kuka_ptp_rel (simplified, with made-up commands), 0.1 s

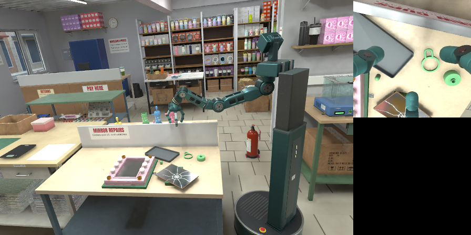R joints -56 68 56 -19 -86 -156, 468 501 230, 3 1 -100, -90 -44 -3, 76, tips 0 -47 152, 40 23 152, -40 23 152. Torso joints 656. Base. Camera -769 1378 827, 76 -55 -35, -61 -79 -9

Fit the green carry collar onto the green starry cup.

PTP_REL {A1 -0.58, A2 -1.20, A3 1.37, A4 -0.05, A5 -0.20, A6 0.02}
GRIP(77.2)
